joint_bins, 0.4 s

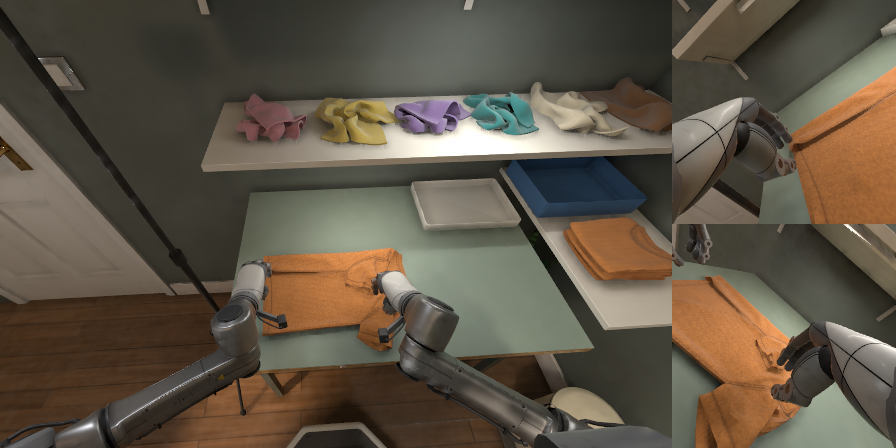R joints 0 34 -50 120 -15 -60 53, 462 -145 874, 17 4 -99, 96 21 17, 30, tips 15 27 134, 25 74 135, 7 74 135, -11 74 131. L joints 8 35 -57 106 -36 -58 84, 533 164 870, 40 0 -92, -92 -1 -40, 24, tips 15 -30 134, 25 -71 135, 7 -71 135, -11 -71 131. Torso joints 880. Base. Camera 131 -5 1575, 65 -4 -76, -6 -100 0

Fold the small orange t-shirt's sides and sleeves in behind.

109 105 128 136 98 88 144 74 128 128 128 128 128 128 128 128 128 128 128 128 123 131 123 154 159 101 107 59 128 128 128 128 128 128 128 128 128 128 128 128 128 128 128 128
